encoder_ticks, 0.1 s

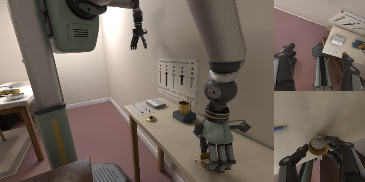R joints 73 95 -124 96 -40 -3 -144, 239 -606 44, 0 0 -100, -61 -79 1, 52, tips 0 -38 145, 23 23 147, 0 32 147, -23 23 147. L joints 127 17 -122 89 -71 35 -112, 568 108 426, 0 0 -100, 0 -100 0, 126, tips 0 76 145, 23 -74 147, 0 -74 147, -23 -74 147. Torso joints 824. Base. Camera -140 -724 385, 59 75 -29, 77 -63 -6
2881,3132,638,3141,1598,2008,414,52,0,-38,145,23,23,147,0,32,147,-23,23,147,3491,2241,665,3064,1238,2448,777,126,0,76,145,23,-74,147,0,-74,147,-23,-74,147,824,0,0,2048

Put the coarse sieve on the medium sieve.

2916,3180,716,3208,1481,1982,523,37,0,-25,143,23,14,145,0,26,146,-23,14,145,3491,2242,664,3064,1238,2448,777,126,0,76,145,23,-74,147,0,-74,147,-23,-74,147,825,0,0,2048
